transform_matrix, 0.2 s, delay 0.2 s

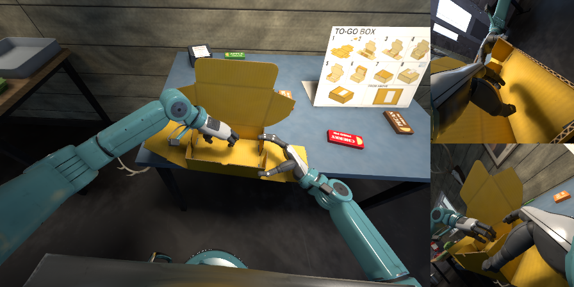R 446 -118 870, 5 99 -12, 97 -2 23, 96, tips 16 -12 122, 21 106 123, 7 113 121. L 503 13 850, 27 -7 -96, 9 99 -4, 54, tips 15 -13 125, 21 -81 125, 4 -82 125. Base. Head 4 54. Camera 152 5 1325, 59 4 -81, 7 -100 0
right matrix: -0.224 0.973 0.048 0.446 0.125 -0.020 0.992 -0.118 0.966 0.228 -0.118 0.870; gripper: 0.096; thumb: 0.016 -0.012 0.122; index: 0.021 0.106 0.123; middle: 0.007 0.113 0.121
left matrix: -0.958 0.090 0.272 0.503 0.074 0.995 -0.067 0.013 -0.277 -0.044 -0.960 0.850; gripper: 0.054; thumb: 0.015 -0.013 0.125; index: 0.021 -0.081 0.125; middle: 0.004 -0.082 0.125
base: 0.000 0.000 0.000
head: 0.070 0.942

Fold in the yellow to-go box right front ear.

right matrix: -0.208 0.977 0.049 0.447 0.123 -0.024 0.992 -0.118 0.970 0.213 -0.115 0.867; thumb: 0.015 -0.010 0.122; index: 0.021 0.107 0.122; middle: 0.004 0.110 0.122
left matrix: -0.936 0.165 0.312 0.502 0.087 0.965 -0.248 0.037 -0.342 -0.205 -0.917 0.924; gripper: 0.055; thumb: 0.015 -0.012 0.125
head: 0.072 0.942
